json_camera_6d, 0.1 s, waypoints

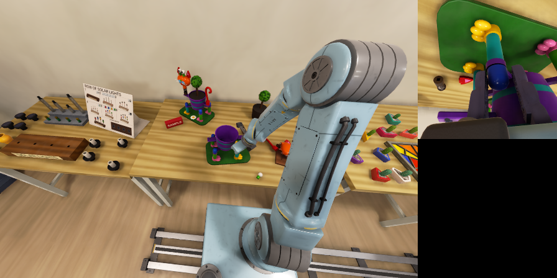R 167 45 723, -16 42 90, -82 45 -35, 28. Base. Camera 693, 0 -63 -78
{"arm": {"position": [0.167, 0.045, 0.723], "rotation": [0.546, 0.792, -0.273, -0.823, 0.446, -0.350], "gripper": 0.028}, "base": [0.000, 0.000, 0.000]}

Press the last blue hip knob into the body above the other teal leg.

{"arm": {"position": [0.166, 0.036, 0.716], "rotation": [0.563, 0.733, -0.383, -0.822, 0.448, -0.351], "gripper": 0.027}, "base": [0.000, -0.001, 0.000]}
